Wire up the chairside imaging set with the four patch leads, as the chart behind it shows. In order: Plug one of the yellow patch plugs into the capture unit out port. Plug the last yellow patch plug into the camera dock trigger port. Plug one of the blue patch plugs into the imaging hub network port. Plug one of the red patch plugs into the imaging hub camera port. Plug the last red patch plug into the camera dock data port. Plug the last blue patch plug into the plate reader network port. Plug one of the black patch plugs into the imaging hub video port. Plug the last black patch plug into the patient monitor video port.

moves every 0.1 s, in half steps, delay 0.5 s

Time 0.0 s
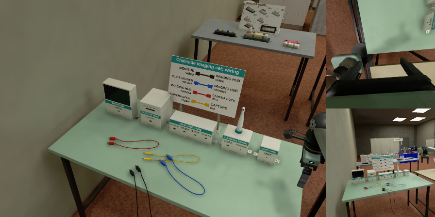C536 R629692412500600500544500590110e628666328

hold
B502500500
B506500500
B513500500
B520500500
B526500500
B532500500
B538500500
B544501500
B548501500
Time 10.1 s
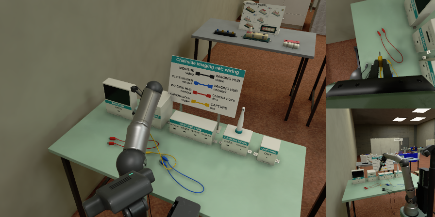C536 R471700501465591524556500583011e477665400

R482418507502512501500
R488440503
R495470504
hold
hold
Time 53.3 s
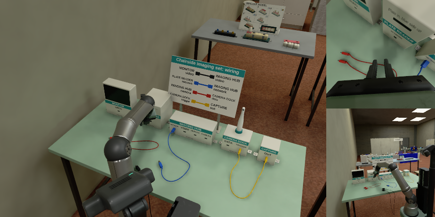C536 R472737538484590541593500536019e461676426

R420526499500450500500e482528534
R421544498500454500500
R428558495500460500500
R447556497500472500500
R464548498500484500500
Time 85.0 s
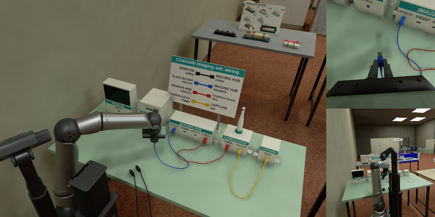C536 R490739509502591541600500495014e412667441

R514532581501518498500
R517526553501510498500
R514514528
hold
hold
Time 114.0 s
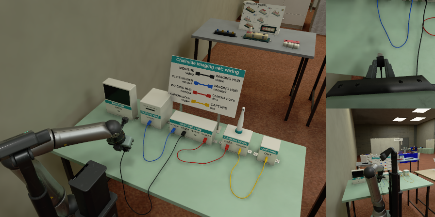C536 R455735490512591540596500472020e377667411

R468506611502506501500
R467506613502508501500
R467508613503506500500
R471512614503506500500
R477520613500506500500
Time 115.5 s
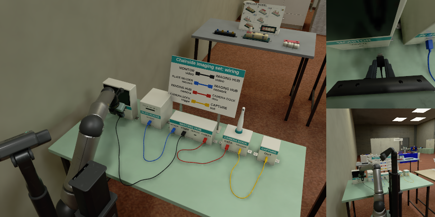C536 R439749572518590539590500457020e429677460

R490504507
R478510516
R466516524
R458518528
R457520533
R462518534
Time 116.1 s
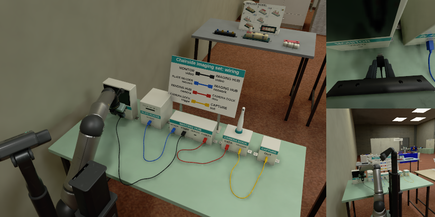C536 R439749572519590539590500457020e430677460

R476514532
R492508527
R501504518
R503500512
R504500511
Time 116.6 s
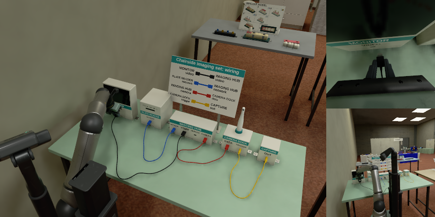C536 R429754579519590539590500457020e427681468

R507500510
R506500509
R504502508
R506502509
R506502512
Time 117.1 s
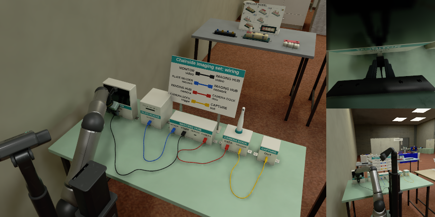C536 R427755585519590539590500457020e426684474

R506502515504500498500
R506502515
R509502517506500499500e508508506
R508502516e510508507
R509502517504500498500
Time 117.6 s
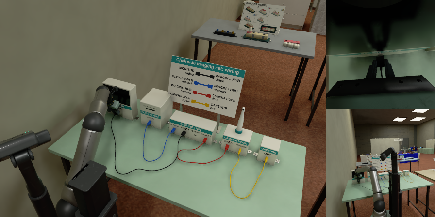C536 R428755587518591538590500457020e427686476

R510502520
hold
hold
R506504509
R502504501
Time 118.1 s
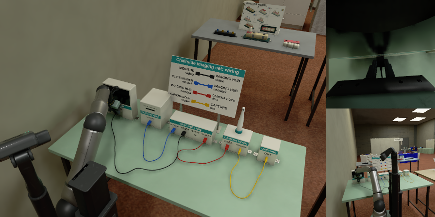C536 R429755588519590538590500456020e428687477

R500502500
R501502498503500500515
R501502498500500500500
hold
hold
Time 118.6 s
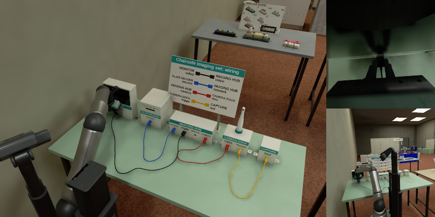C536 R429755588519590539590500456020e427687477

R498498499
R496488495
R493474490
R491462483
R489452479
R486434469
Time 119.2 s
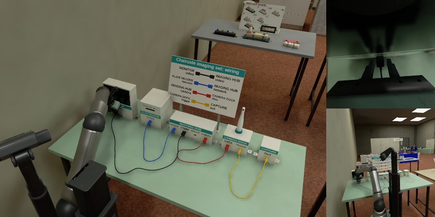C536 R429756588520589541590500456035e427686476

R482420464500500500540e489470459
R480414460500500500540e487472457
R482416461500500500536e483474459
R484430468
R490452477
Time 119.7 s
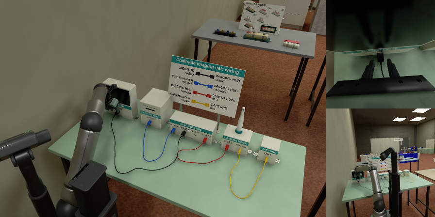C536 R427747584520589541590500456035e425682471

R493476490
R497492498
hold
hold
hold
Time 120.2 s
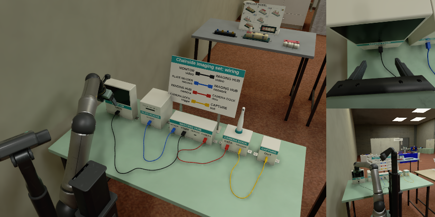C536 R422726574520589541590500456080e421674460

hold
hold
hold
hold
hold
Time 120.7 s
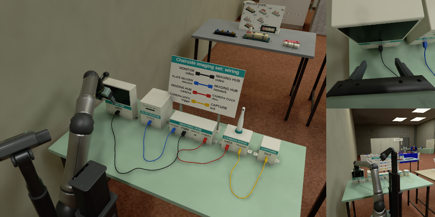C536 R421722572520589541590500456080e420674459

hold
hold
hold
hold
hold
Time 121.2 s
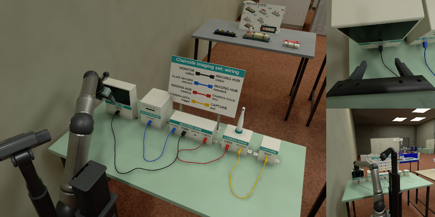C536 R421723573520589541590500456080e420674459

done
